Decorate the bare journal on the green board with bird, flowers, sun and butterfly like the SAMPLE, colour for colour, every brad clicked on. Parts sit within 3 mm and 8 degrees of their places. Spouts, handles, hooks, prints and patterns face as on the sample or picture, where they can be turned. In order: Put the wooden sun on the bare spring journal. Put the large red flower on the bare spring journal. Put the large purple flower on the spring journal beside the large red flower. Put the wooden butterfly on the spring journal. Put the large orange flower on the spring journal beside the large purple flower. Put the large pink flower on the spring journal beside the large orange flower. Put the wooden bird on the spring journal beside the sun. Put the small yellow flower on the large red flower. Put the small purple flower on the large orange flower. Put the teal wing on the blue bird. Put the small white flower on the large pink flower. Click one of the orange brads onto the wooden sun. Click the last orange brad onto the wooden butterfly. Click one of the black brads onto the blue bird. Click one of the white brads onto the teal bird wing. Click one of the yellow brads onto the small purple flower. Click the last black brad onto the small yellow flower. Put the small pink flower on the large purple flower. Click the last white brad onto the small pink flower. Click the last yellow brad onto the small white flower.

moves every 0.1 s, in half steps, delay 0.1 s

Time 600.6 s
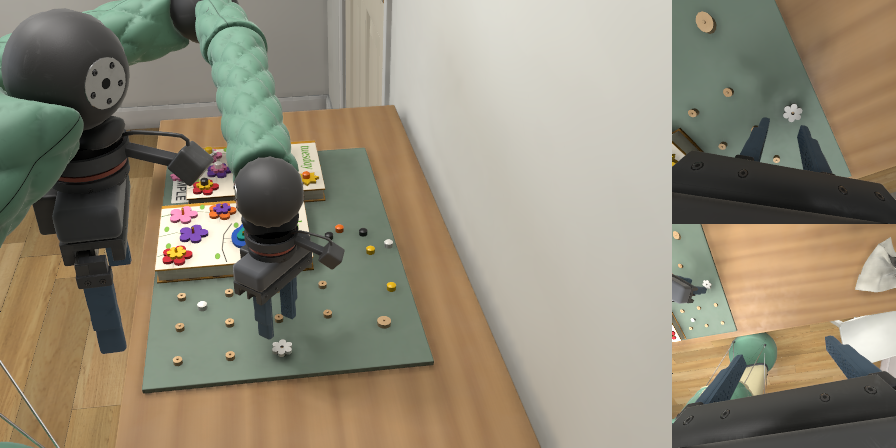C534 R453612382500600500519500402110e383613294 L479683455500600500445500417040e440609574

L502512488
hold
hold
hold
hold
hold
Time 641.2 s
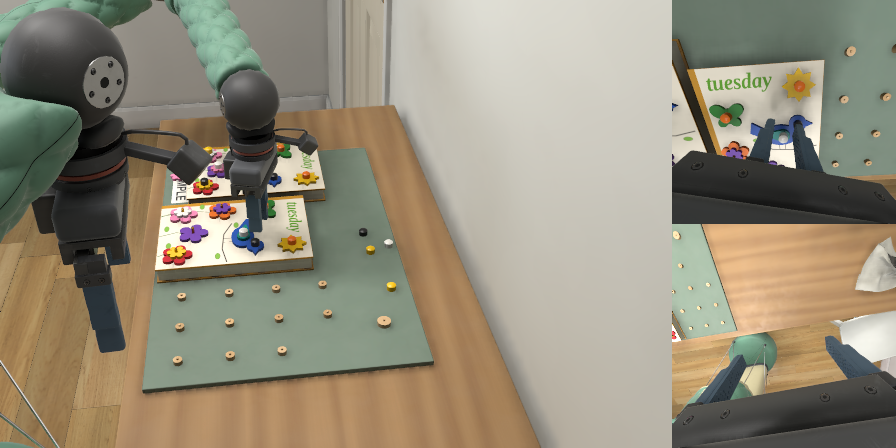C534 R452612382500600500519500402110e383613294 L470678511500600500484500401026e414607623

L618498502e547520448
L614502501e545522447
L614508501499500497500e549526440
L598524502e543530446
L581542502
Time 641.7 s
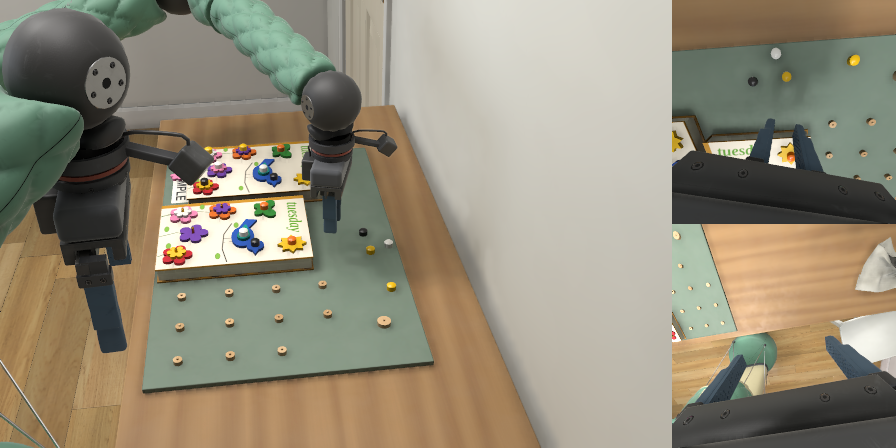C534 R453612382500600500519500402110e383613294 L497679511499600500484500401026e423610611

L551540503
L529526502
L508510502
hold
hold
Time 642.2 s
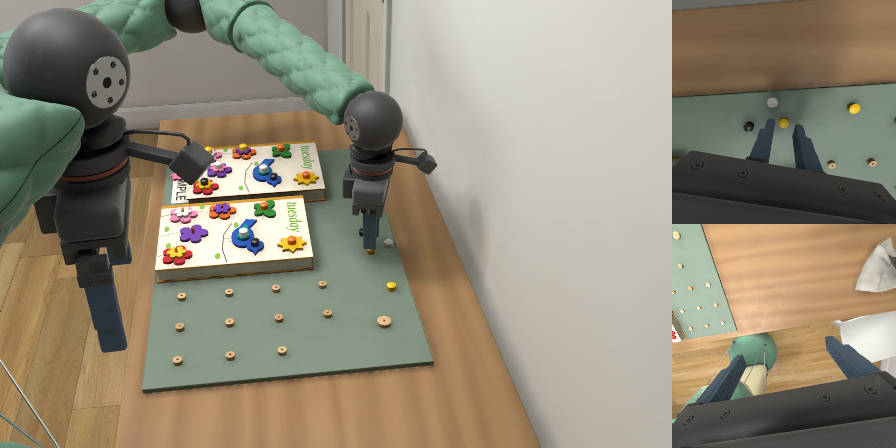C534 R453612382500600500519500402110e383613294 L513687511500600500484500401026e429616605

hold
hold
L499506502
L499514502
L497520501
L497518501
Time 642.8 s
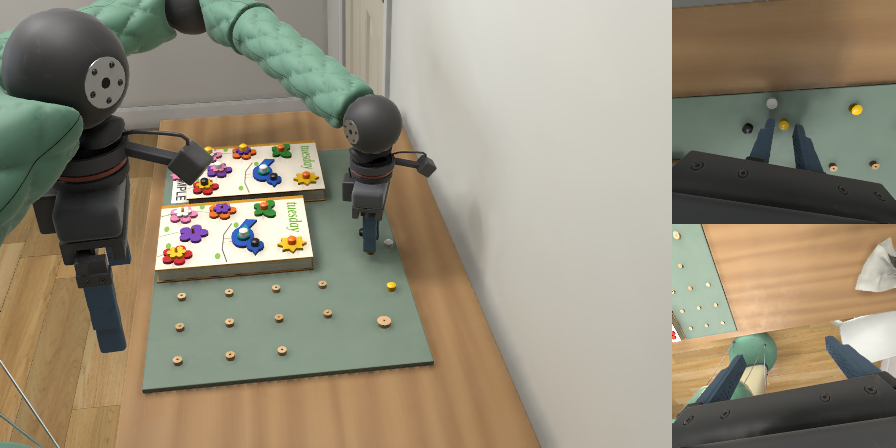C534 R453612382500600500519500402110e383613294 L513688511500600500484500401026e429617605

L497510501
L499502502
L499498502
L497498501500500500474
hold
hold
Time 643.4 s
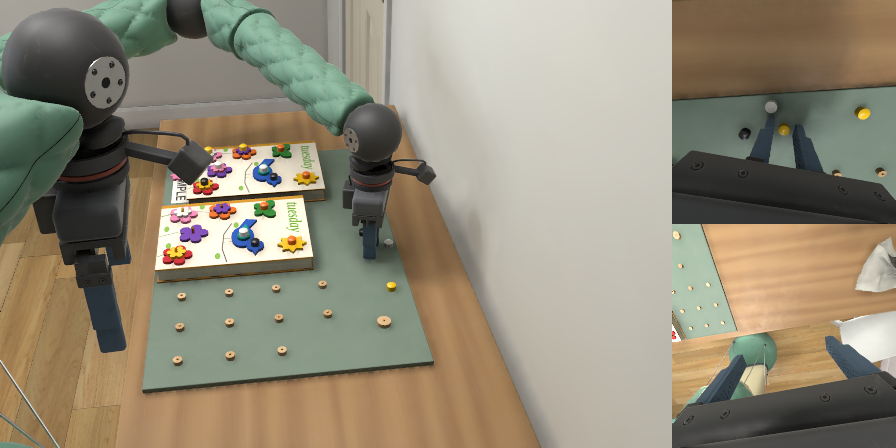C534 R453612382500600500519500402110e383613294 L513692511500600500484500401026e429618605

hold
hold
hold
L498492503
L496482503
L484464505e498486499
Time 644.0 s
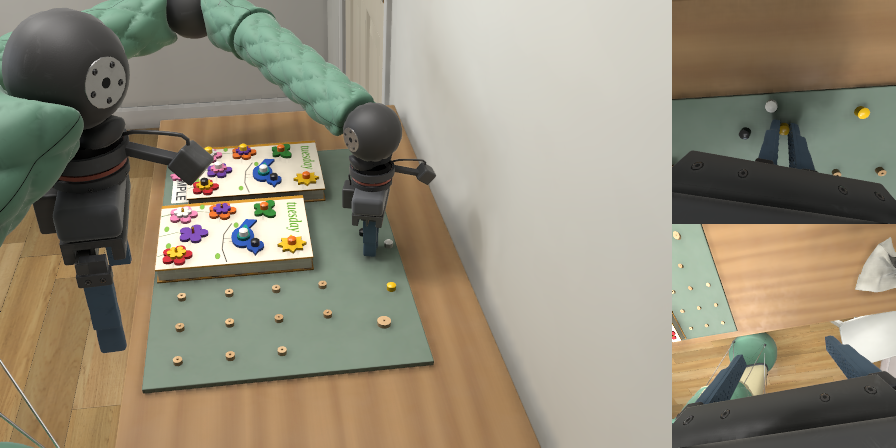C534 R453612382500600500519500402110e383613294 L513691511500600500484500401013e429618605

L464444512e486470513
L438438521
L415452526
L400470532e458488555
L397486532e455490557
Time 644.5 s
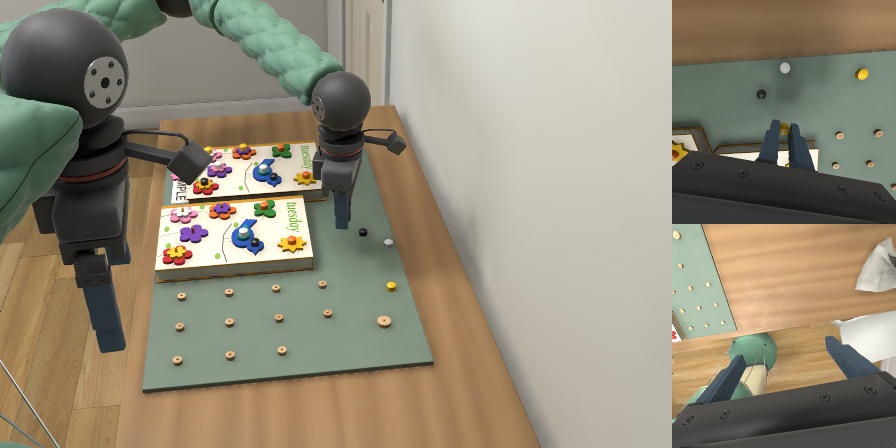C534 R452612382500600500519500402110e383613294 L499680515501600500484500401013e422611613

L395496533e453494556
L395498533e455502553
L395498533e453504552
L395498533e451504551
L395500533e450504548
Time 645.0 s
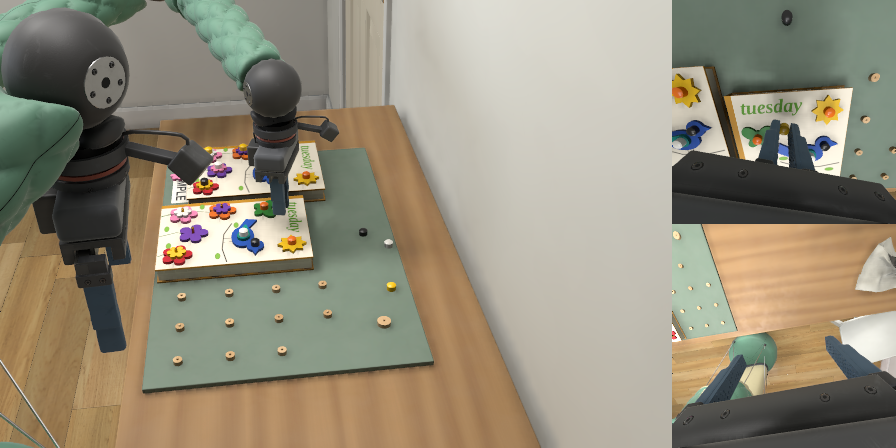C534 R453612382500600500519500402110e383613294 L473679523501600500484500401013e408609629

L400498532e450502545
L411498528
L428498522
L453500515
L473502508
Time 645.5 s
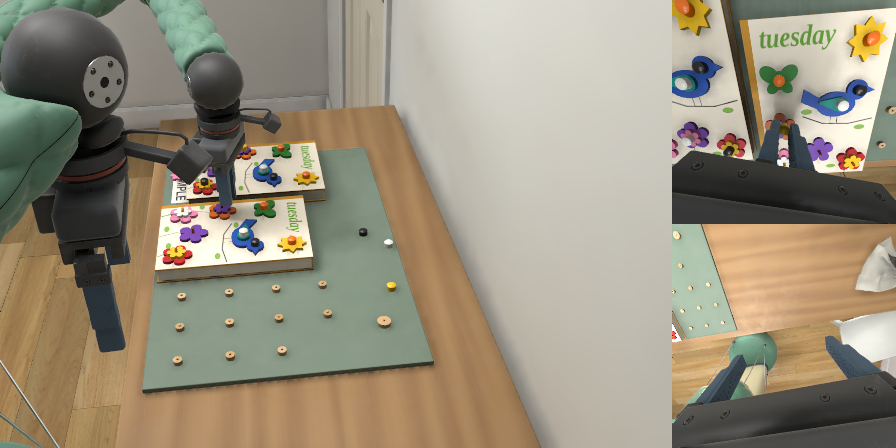C534 R452612382500600500519500402110e383613294 L451679530500600500484500401013e395609641

L486502504
hold
hold
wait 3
L499500502
L499502502
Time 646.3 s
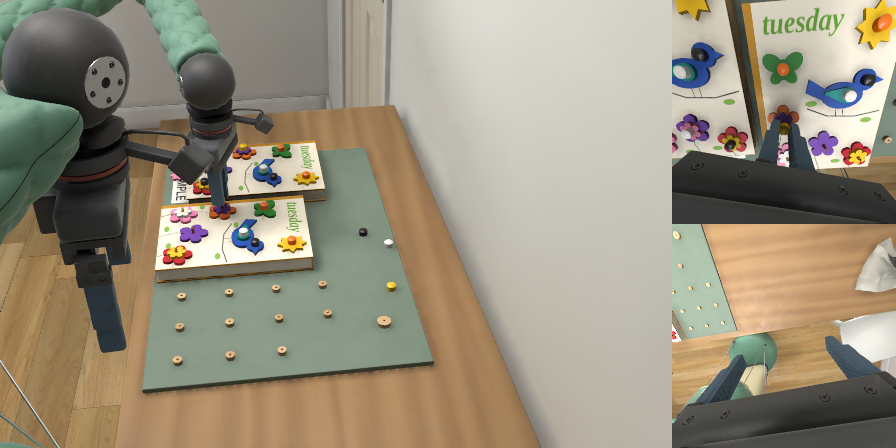C534 R453612382500600500519500402110e383613294 L449680531500600500484500401013e393609643

L499504502
L499506502
L497506501
L497508501
hold
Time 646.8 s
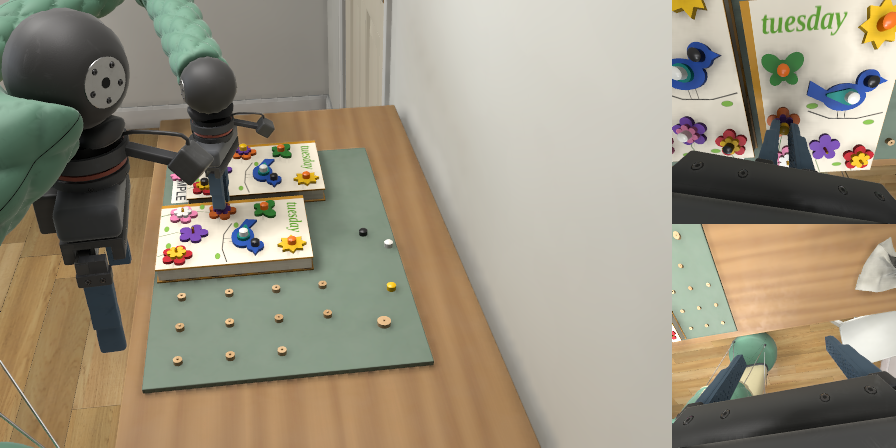C534 R453612382500600500519500402110e383613294 L449681531500600500484500401013e393610643

hold
L497498501
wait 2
L497506501
L497512501
L496518503
L498522503
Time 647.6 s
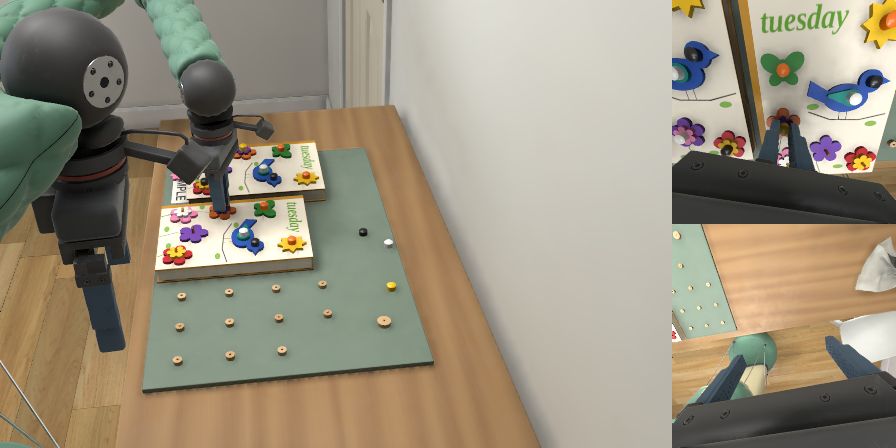C534 R452612382500600500519500402110e383613294 L449682531500600500484500401013e393611643

hold
hold
L497512501e507502495
L497506501
L497500501
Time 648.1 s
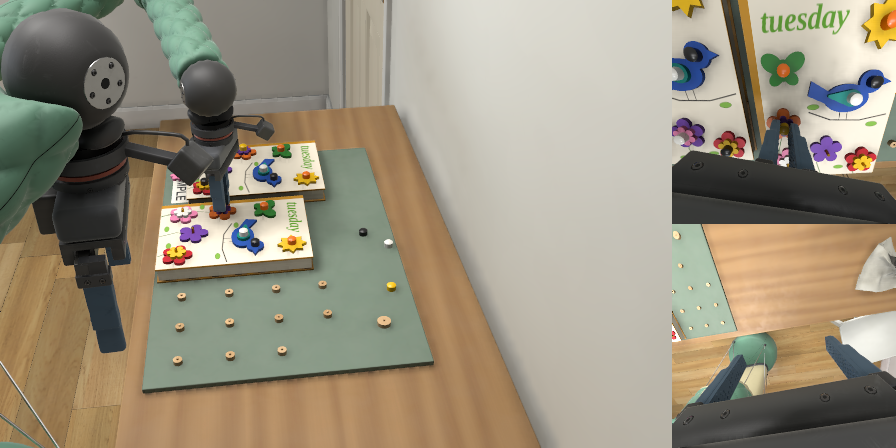C534 R453612382500600500519500402110e383613294 L449683531500600500484500401013e393611643

L497496501
hold
hold
L497494501
hold
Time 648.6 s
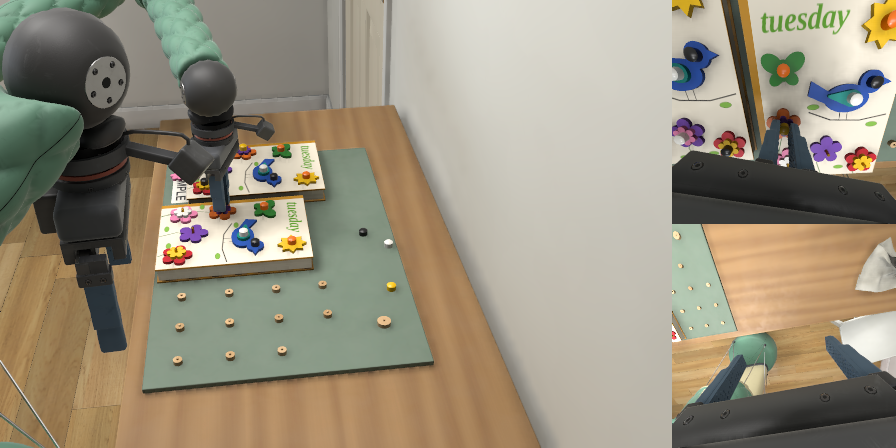C534 R453612382500600500519500402110e383613294 L449683531500600500485500401013e393610643

hold
L497498501
hold
hold
hold
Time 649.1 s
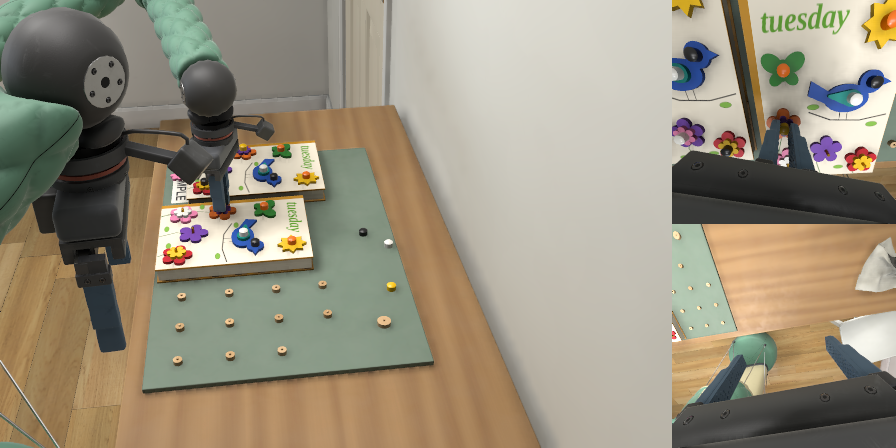C534 R452612382500600500519500402110e383613294 L449683531500600500484500401013e393610643

hold
hold
hold
hold
L497498501500500500510
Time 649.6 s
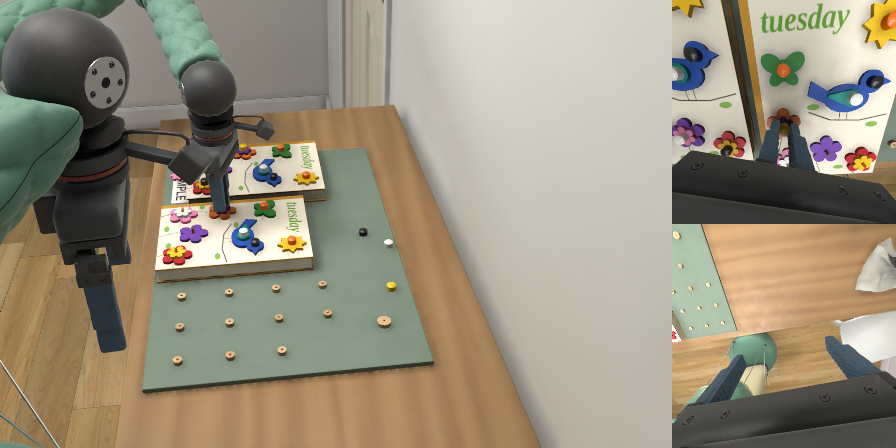C534 R453612382500600500519500402110e383613294 L449683531500600500484500401013e393610643

L497498501500500500508
hold
hold
L499494502
L499484502
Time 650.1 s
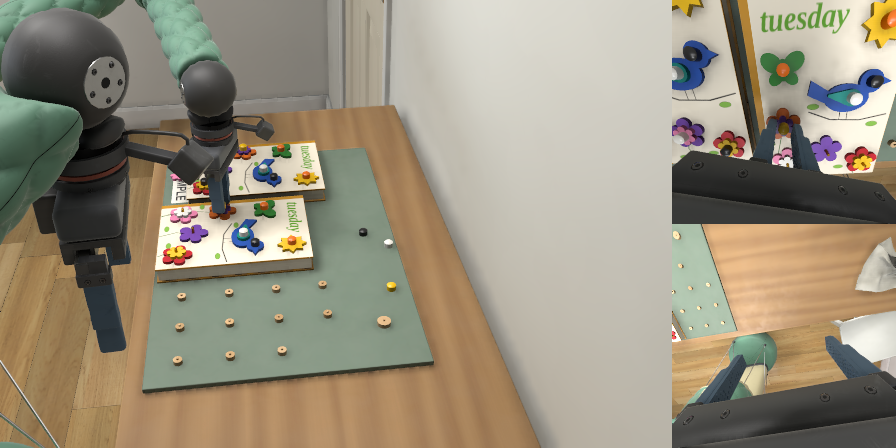C534 R453612382500600500519500402110e383613294 L449683531500600500484500401021e393610643

L503474502500500500505
L523476499
L549484495
L581492490e545500463
L603496488e555502455
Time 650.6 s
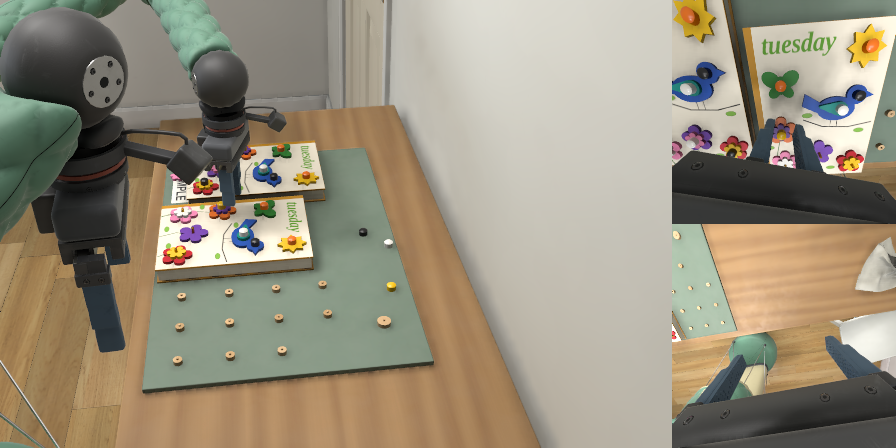C534 R452612382500600500519500402110e383613294 L456678530500600500484500401026e395609641

L611498489e560506449
L613498490e559506448
L613496490
L613498490
L614504488e563518436
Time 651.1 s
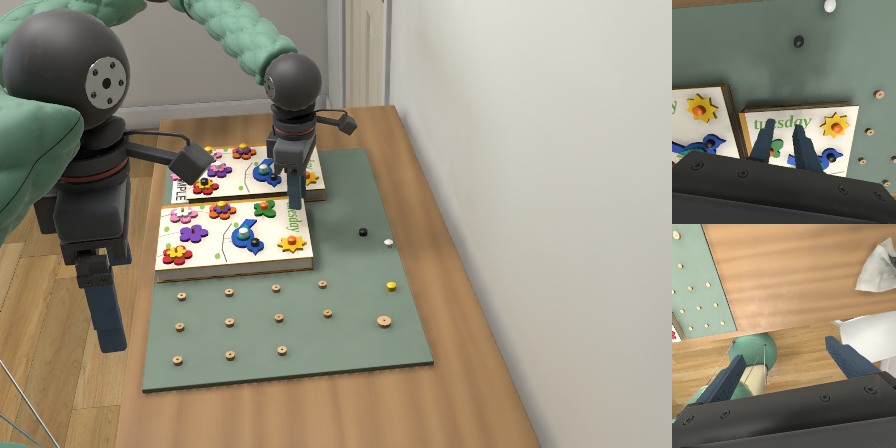C534 R453612382500600500519500402110e383613294 L482678527499600500484500401026e409609629

L604516489e556518440
L589530492
L565542495
L540534497
L519518499
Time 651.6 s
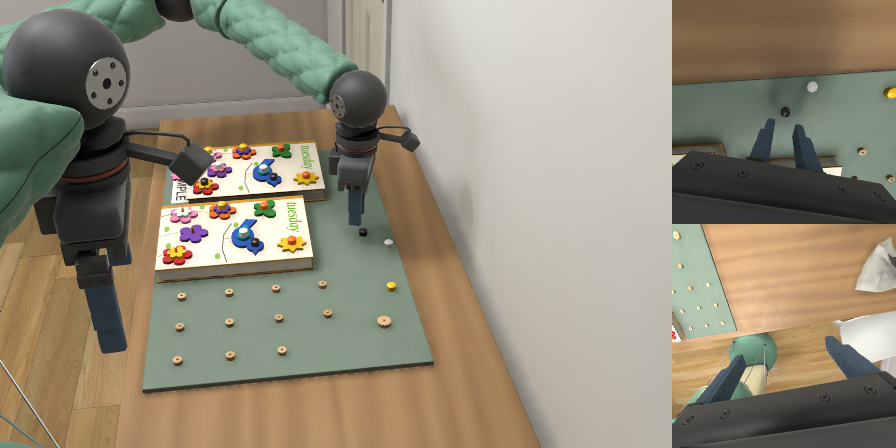C534 R453612382500600500519500402110e383613294 L508685524499600500484500401026e421614616

L504506500
hold
hold
hold
hold
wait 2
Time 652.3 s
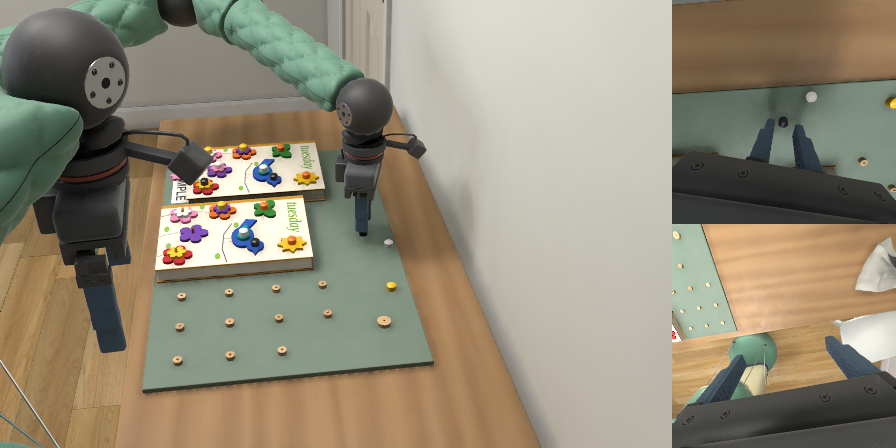C534 R453612382500600500519500402110e383613294 L510687524500600500484500401026e423616614

hold
L498506503
L500516504
L498520503
L499516502
L497510501
L497504501
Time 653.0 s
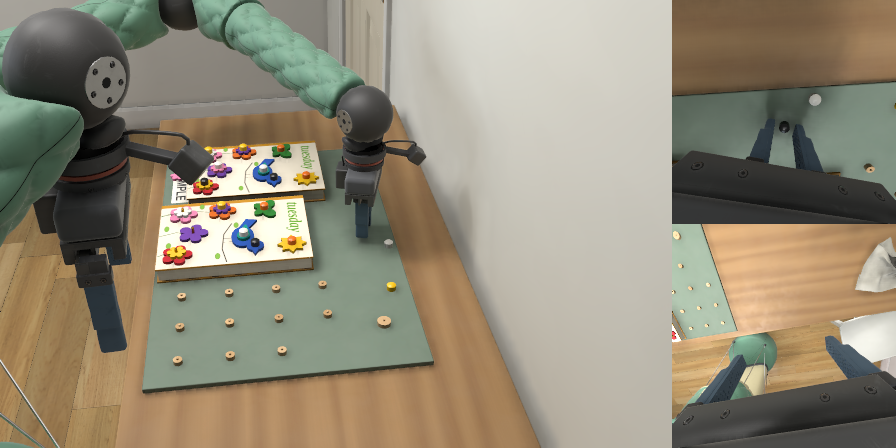C534 R453612382500600500519500402110e383613294 L510691524500600500484500401026e423618615

hold
L497498501498498499474
hold
hold
hold
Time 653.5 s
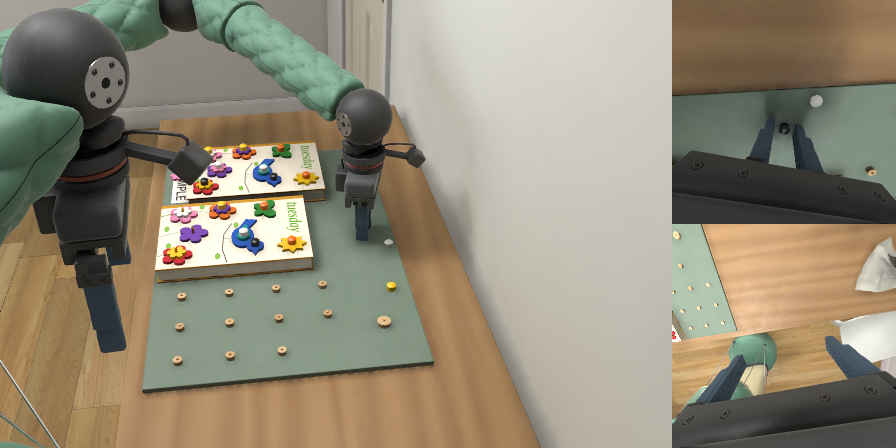C534 R453612382500600500519500402110e383613294 L510692524500600500485500401018e423619615

L497494501
L496486500e505494491
L489474499
L468454491
L445438483
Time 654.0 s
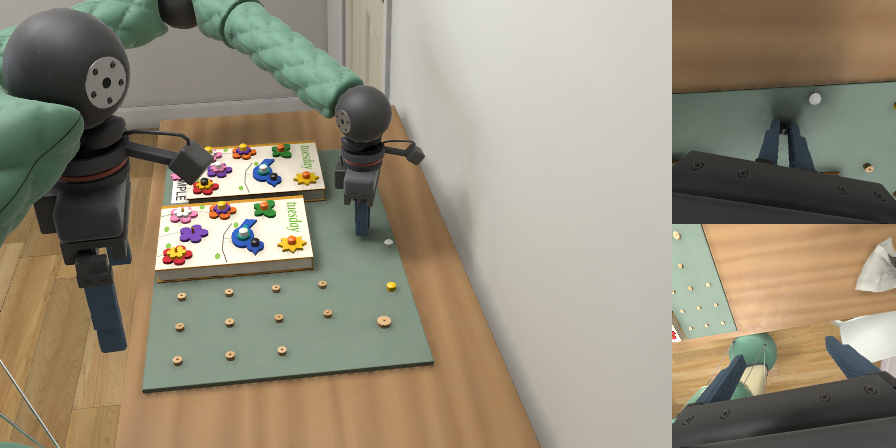C534 R453612382500600500519500402110e383613294 L510691524500600499485499401013e422617615

L422438475e483464511
L405452470
L396472465
L397488468
L398496466e492492507
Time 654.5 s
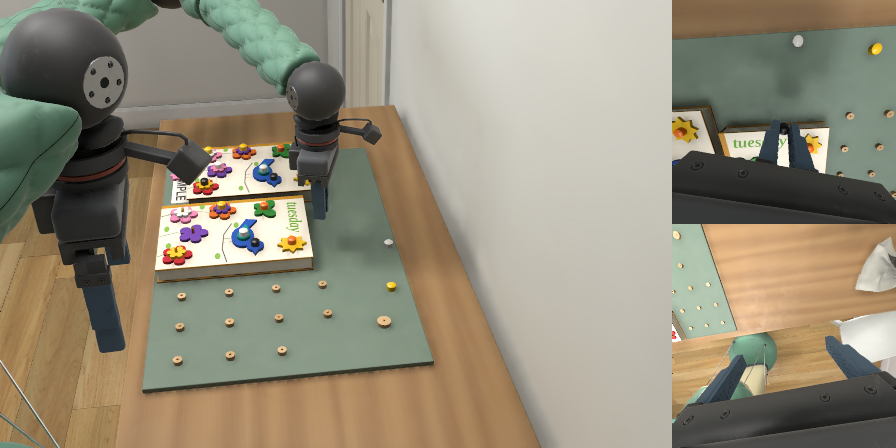C534 R452612382500600500519500402110e383613294 L489678517501600500485500401013e416609620

L396498465e493488505
L396498465e495488502
L397498468
L395498467
L398498466
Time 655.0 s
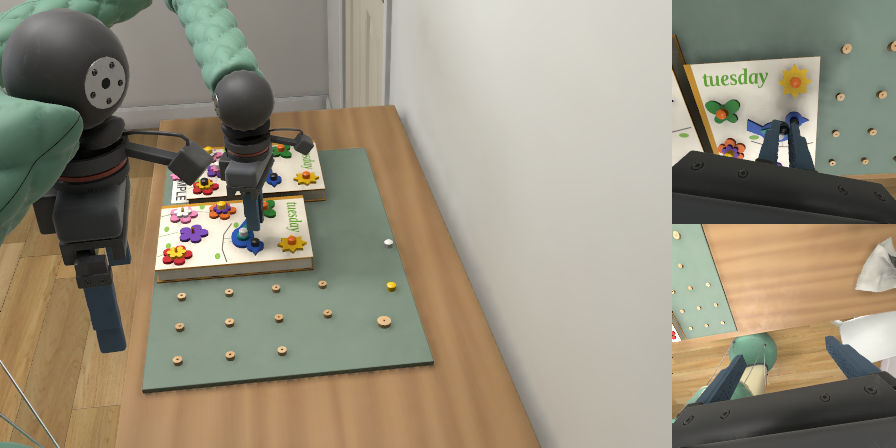C534 R452612382500600500519500402110e383613294 L463678508501600500485500401013e413605623

L400500465e507490488
L407500469
L424498476
L442500484
L465504490
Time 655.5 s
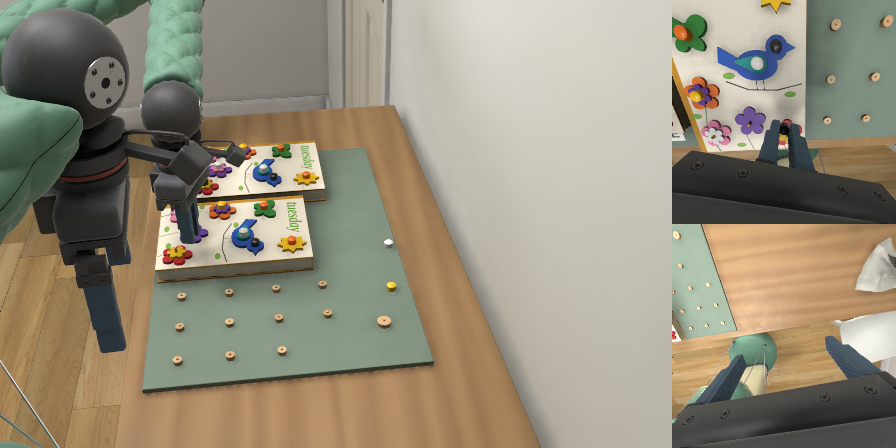C534 R453612382500600500519500402110e383613294 L441678501501600500485500401013e413602622

L481508494
L492506498
L497502501
hold
hold
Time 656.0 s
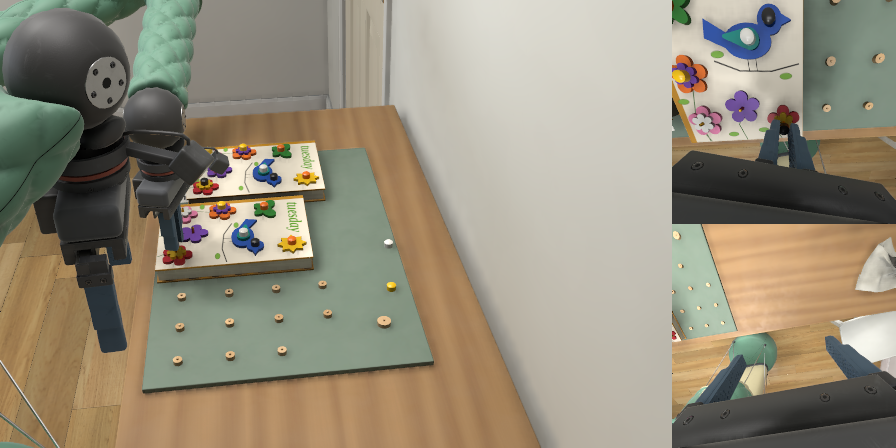C534 R453612382500600500519500402110e383613294 L435680498500600500485500401013e414603621

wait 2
L498502503
L498504503
L496506503
L497508501
L497508501
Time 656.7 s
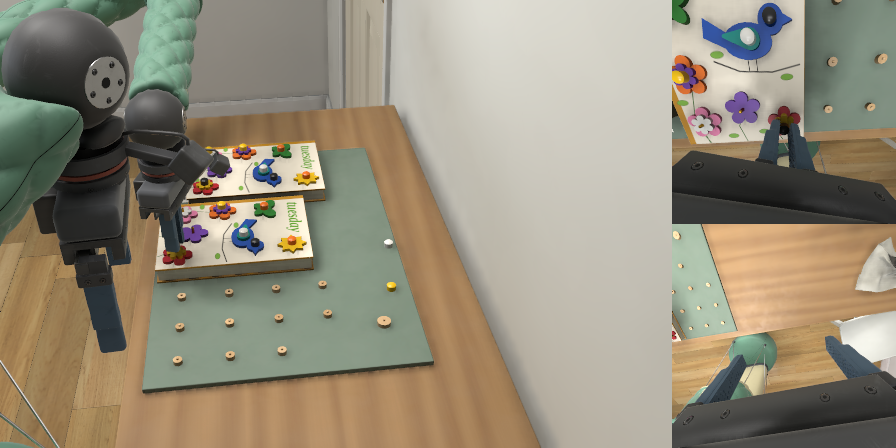C534 R453612382500600500519500402110e383613294 L435681499500600499485500401013e414604621

L499506502
hold
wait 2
L497504501
L497512501e508504490
L497518501
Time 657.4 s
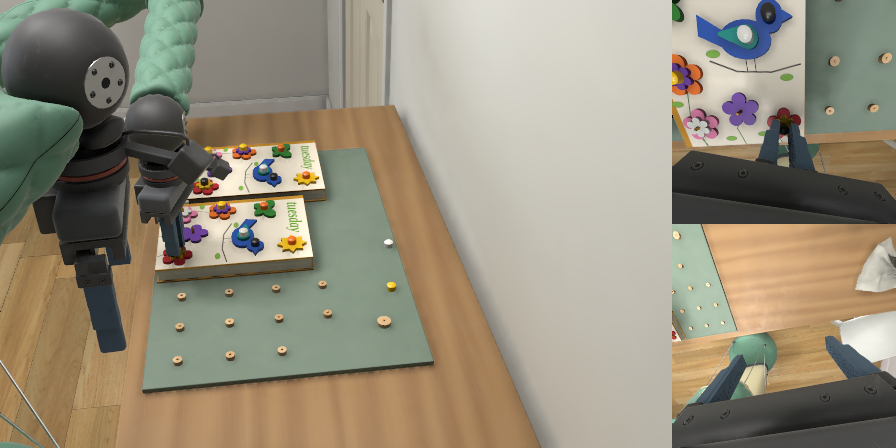C534 R453612382500600500519500402110e383613294 L435682499500600499485499401013e414605621

L497522501
L497522501502500501500
hold
hold
L498512503
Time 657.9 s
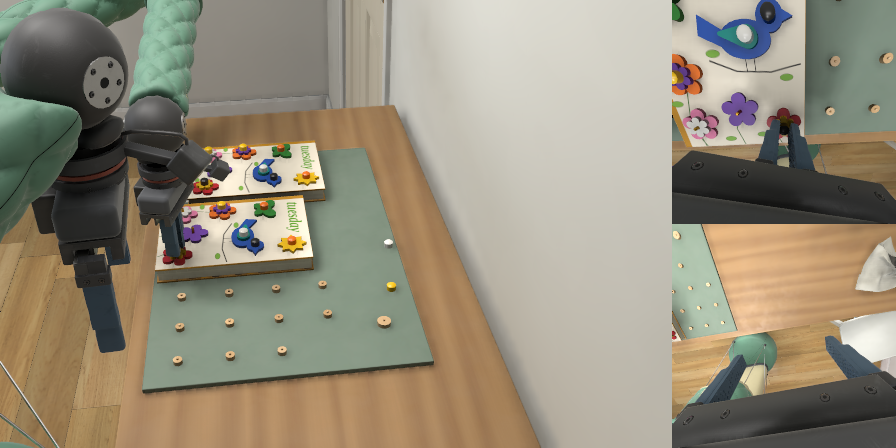C534 R452612382500600500519500402110e383613294 L435683499500600500485500401013e414604620

L498504503
L498500503
L497496501
L497494501
hold
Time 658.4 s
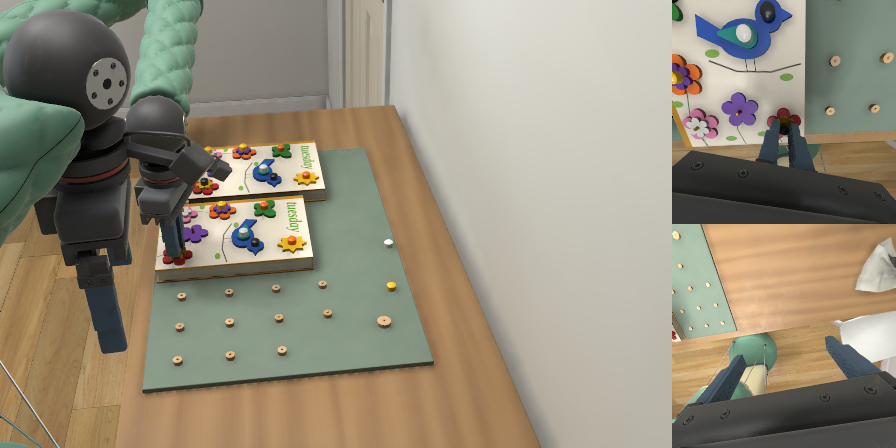C534 R453612382500600500519500402110e383613294 L435683499500600500485500401013e414604621

hold
L497496501
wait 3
L497496501500500500510
L497496501500500500508
hold
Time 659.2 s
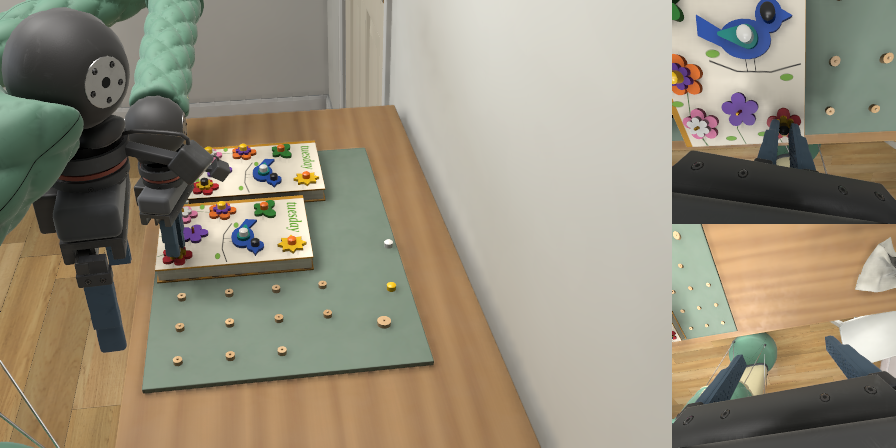C534 R453612382500600500519500402110e383613294 L435683499500600500485500401023e414604620

hold
L498494503
L498482503
L496474511498500499518
L491476532
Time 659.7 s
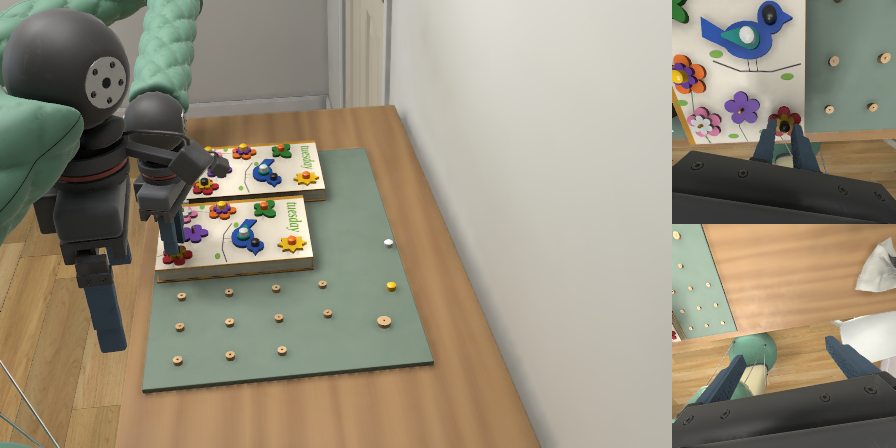C534 R453612382500600500519500402110e383613294 L435680499500600500485500401021e414603621

L488484559
L484492587500498500500e436512570
L479496607e417518584
L475498614500496500500e406526587
L475498619e395526586
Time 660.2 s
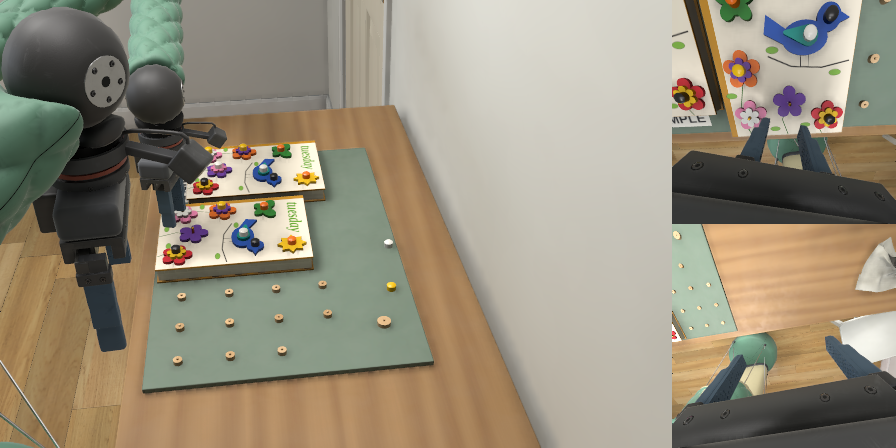C534 R452612383500600500519500402110e383613294 L432678518500600500486500401039e400604636

L476498617502496501500
L477498615
L476498617
L477498615500498500500e383536563
L476498613500496500500e383534554
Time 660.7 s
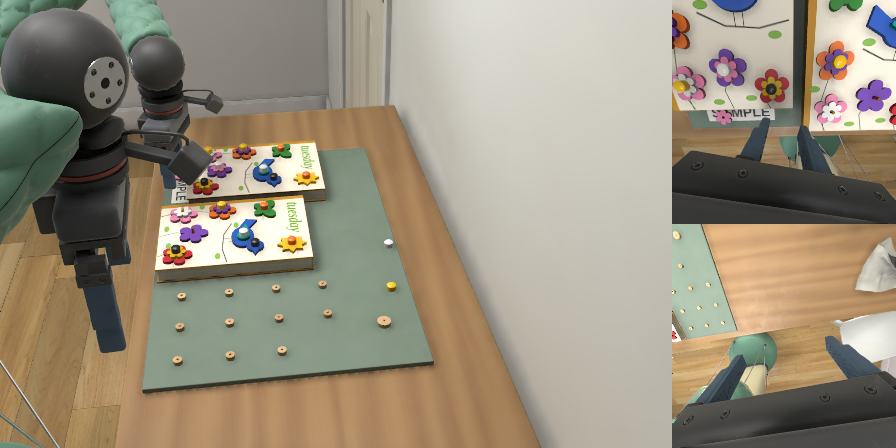C534 R452612382500600500519500402110e383614294 L426678548500600500489500401039e370612657

L478500605e394534542
L482510591e415536530
L485520567502498501500
L491536541
L496544520
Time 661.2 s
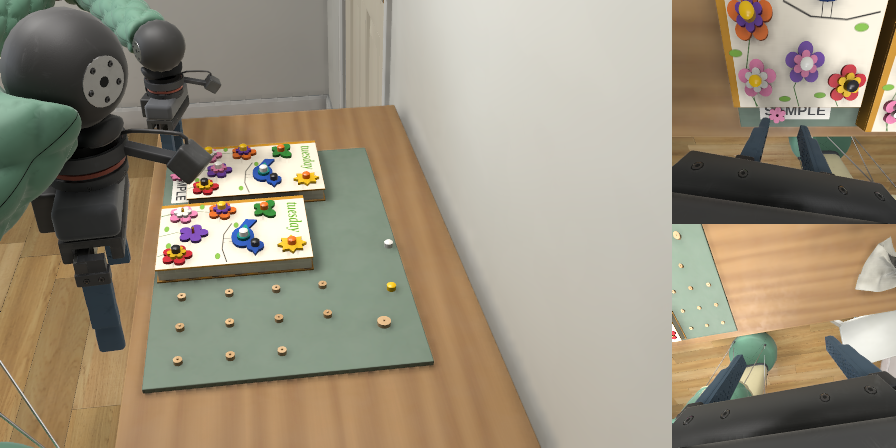C534 R452612382500600500519500402110e383614294 L422681570500600500491500400039e344621668

L499532506501500498500
L497516501
hold
hold
hold
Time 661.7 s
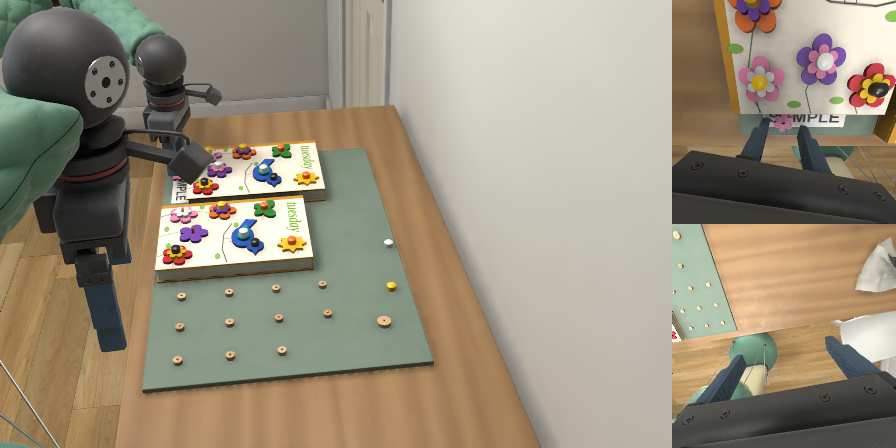C534 R452612382500600500519500402110e383614294 L422687572500600500491500400039e342625669

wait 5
L498500499
hold
hold
hold
L499496502
hold
hold
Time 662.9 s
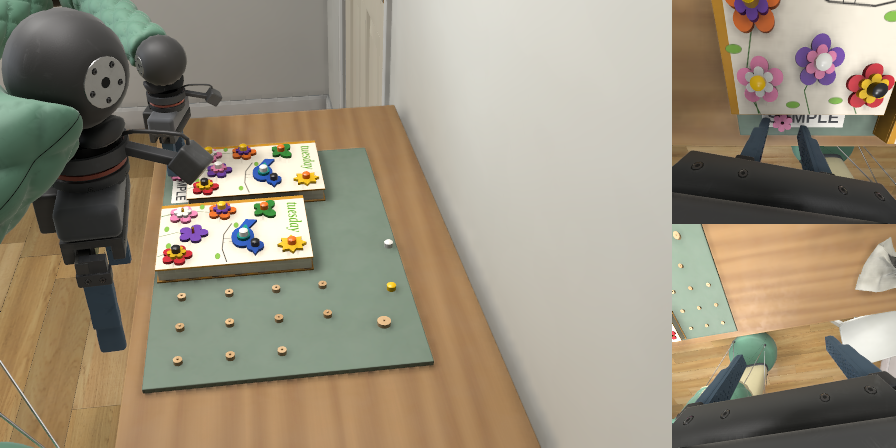C534 R453612382500600500519500402110e383614294 L422687572500600500491500400039e342625669

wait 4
L496508503500494500500
L495518504500488500500
L495524504500490500500
L499520502
L497512501
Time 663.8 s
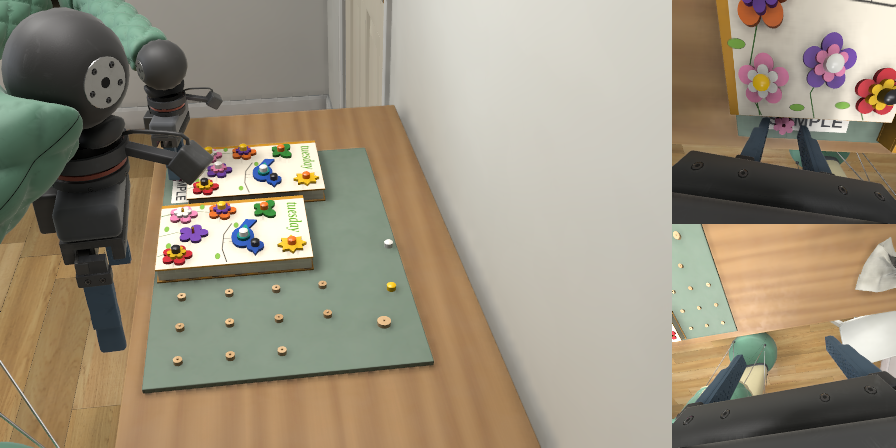C534 R453612382500600500519500402110e383614294 L421690572500600500497500400039e342626669

L497504501
hold
hold
L500498500498500499475
hold
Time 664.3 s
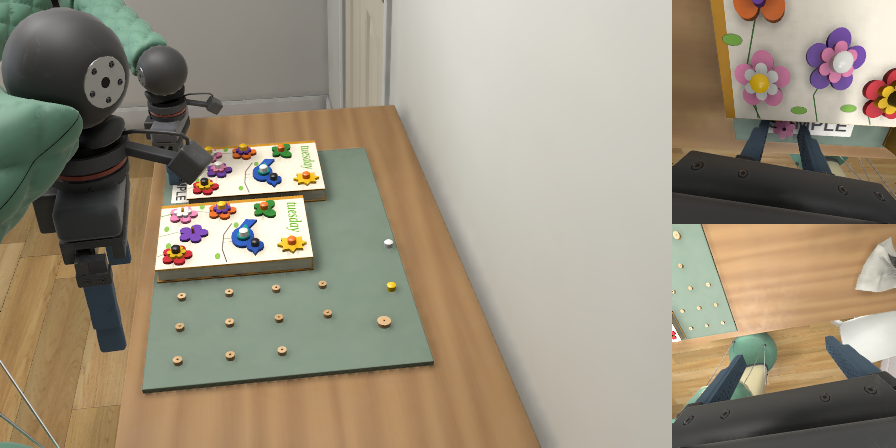C534 R452612382500600500519500402110e383614294 L421692572500600500497500400039e342627669

hold
hold
L497496501
L497484501
L497470501e505484496
L497450501
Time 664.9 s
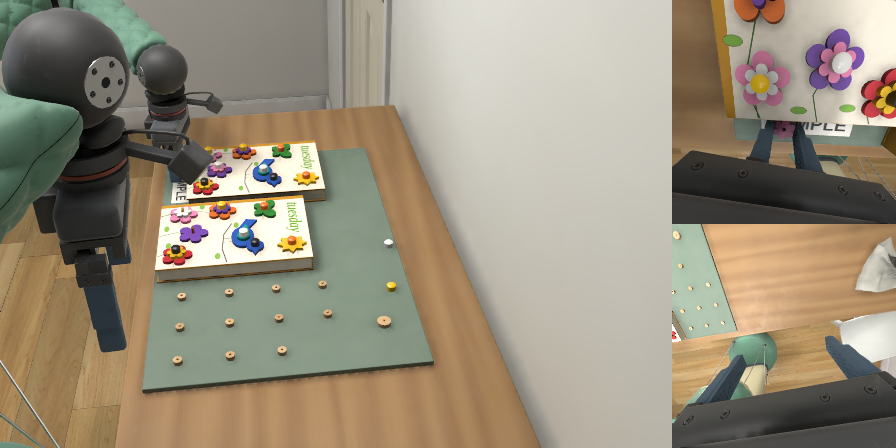C534 R453612382500600500519500402110e383614294 L421692572500600500497500400026e341627669

L499434497
L504440480502498501500
L513458457502496501500
L523480426500494500500e593462469
L528494404497492501500e612460459
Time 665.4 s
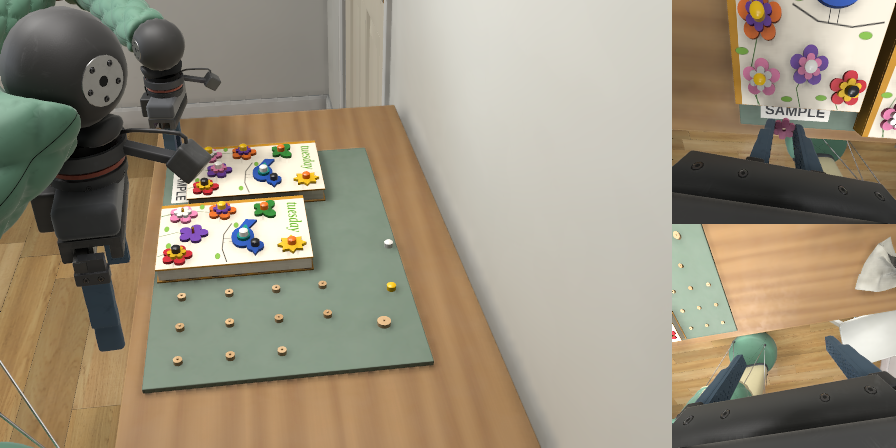C534 R452612382500600500519500402110e383614294 L423679568500600501498501400026e346620667

L532496389500490500500e630456447
L534498386500490500500e635466438
L533498388498492499500e628470429
L532498389498492499500e621472426
L530496393498492499500e612474422
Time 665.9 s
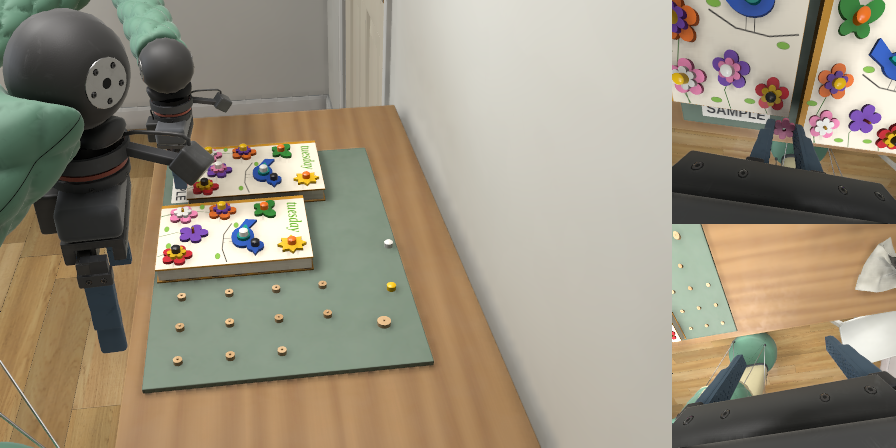C534 R453612382500600500519500402110e383614294 L431678541500600500506500400026e377610653

L530496396498490499500e606480420
L525498413498492499500e585486428
L519500433498494499500
L510506457
L504510480
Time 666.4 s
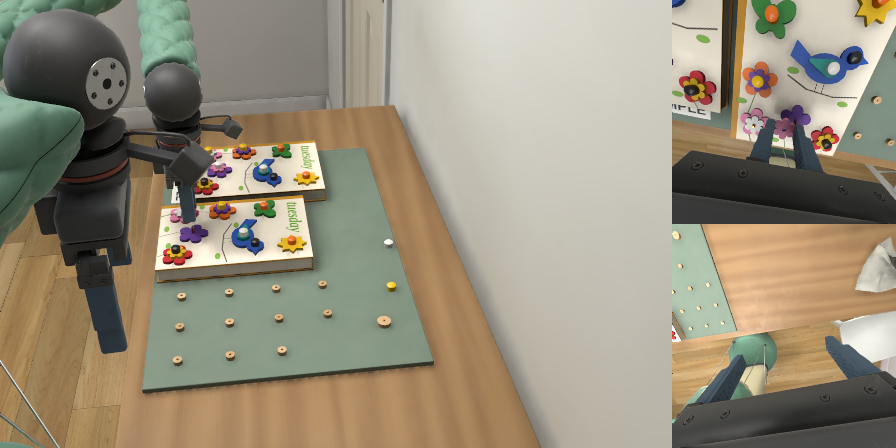C534 R453612382500600500519500402110e383613294 L438678516500600500513500401026e400604635

L500508496
hold
hold
hold
hold
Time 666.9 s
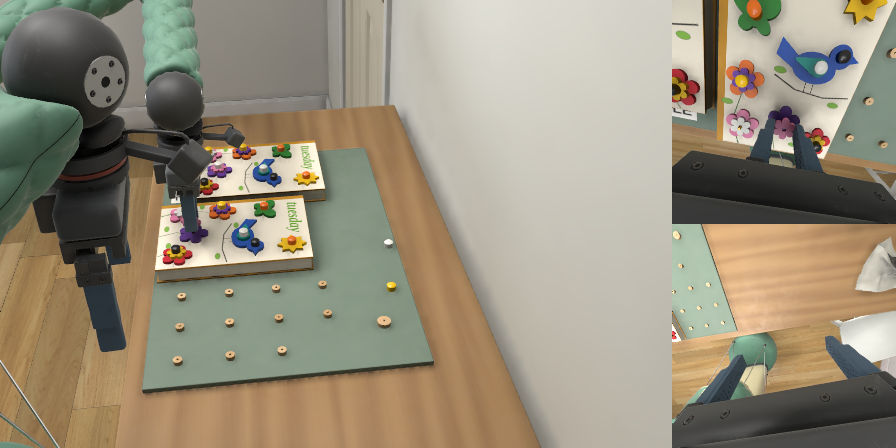C534 R452612382500600500519500402110e383613294 L439680513500600500514500401026e403605633

hold
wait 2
L499502502
L499506502500502500500
L497508501
L497508501
